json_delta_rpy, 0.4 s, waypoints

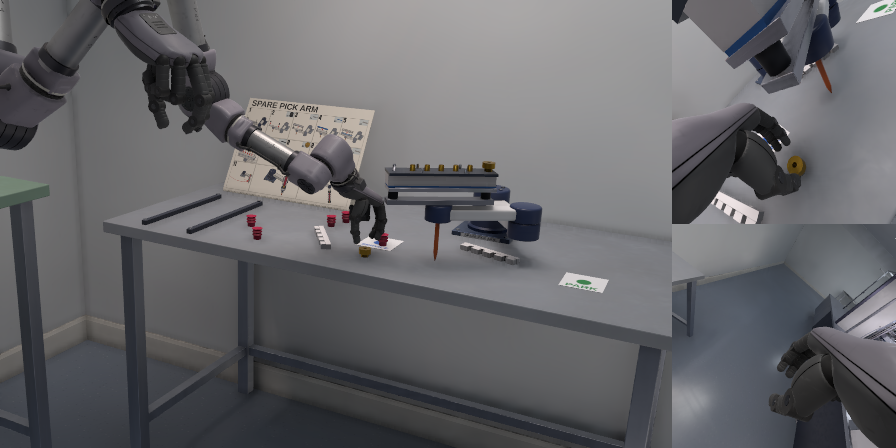R 480 -320 408, 1 0 -100, 100 -1 1, 32, tips 15 23 124, 23 71 125, 5 71 125, -11 40 66, -27 37 59. L 424 417 50, 0 0 -100, -34 -94 0, 42, tips 15 -18 124, 23 -75 126, 5 -75 125, -11 -40 66, -27 -38 59. Base. Camera 1105 -1107 564, -43 86 -28, 89 45 3

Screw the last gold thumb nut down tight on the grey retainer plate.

{"right": {"thumb": {"thumb_x": 0.1, "thumb_y": -0.6, "thumb_z": 0.0}, "index": {"index_x": 0.1, "index_y": -0.7, "index_z": 0.0}, "middle": {"middle_x": 0.0, "middle_y": 0.3, "middle_z": 0.0}, "ring": {"ring_x": -0.3, "ring_y": 0.6, "ring_z": -0.6}, "little": {"little_x": -0.1, "little_y": 0.2, "little_z": -0.1}}, "left": {"position": {"x": 0.5, "y": 0.3, "z": -31.9}, "rotation": {"roll": 0.1, "pitch": -0.7, "yaw": 0.1}, "thumb": {"thumb_x": 0.1, "thumb_y": 0.2, "thumb_z": 0.0}, "index": {"index_x": -0.4, "index_y": -0.1, "index_z": 0.0}, "ring": {"ring_x": -0.1, "ring_y": 0.0, "ring_z": 0.1}, "little": {"little_x": -0.1, "little_y": -0.1, "little_z": -0.2}}}
